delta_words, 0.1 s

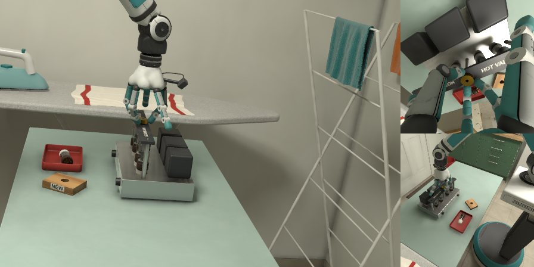R -98 426 1528, -1 100 0, -93 -1 -36, 27, tips 0 -21 147, 111 -36 131, 13 18 146, -13 17 147, -111 -36 131. Camera 603, 4 28 96, 99 -14 0

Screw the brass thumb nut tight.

R right 0 close 8t500502500i502499498m498496500r503496500l498499499
